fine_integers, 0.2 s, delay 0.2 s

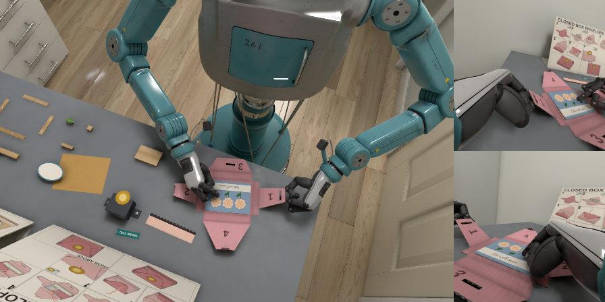R 462 -66 833, 24 66 -71, 90 12 41, 0, tips 21 44 80, 18 47 124, 6 44 75. L 441 112 850, 10 -81 -58, -99 -13 0, 0, tips 21 -44 80, 17 -47 124, 6 -43 75. Base. Camera 718 -29 1733, -40 -3 -92, -19 98 5
46229,-6626,83341,-16351,-21710,-10676,0,2081,4443,8032,1760,4728,12438,613,4385,7461,44074,11231,85003,17704,-15610,9069,0,2120,-4381,8031,1746,-4716,12433,630,-4315,7459,0,0,0

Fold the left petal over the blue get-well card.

46185,-6654,82795,-16431,-21690,-10486,0,2102,4435,8053,1741,4789,12454,615,4384,7450,44517,7809,83126,17407,-15360,9393,0,2165,-4401,8012,1724,-4816,12497,604,-4378,7528,4,-8,0
